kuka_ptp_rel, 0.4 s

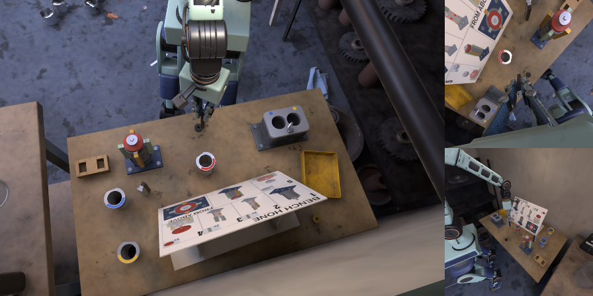R joints 0 6 8 123 -2 51 28, 397 44 1060, 2 -1 -100, -31 -95 1, 11. Torso joints 403. Base. Camera 755 72 1765, -35 4 -94, -7 100 7

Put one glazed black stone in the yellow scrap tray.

PTP_REL {A1 -9.23, A2 5.68, A3 5.01, A4 -5.09, A5 -2.52, A6 -0.16, A7 15.61}
GRIP(0.0)
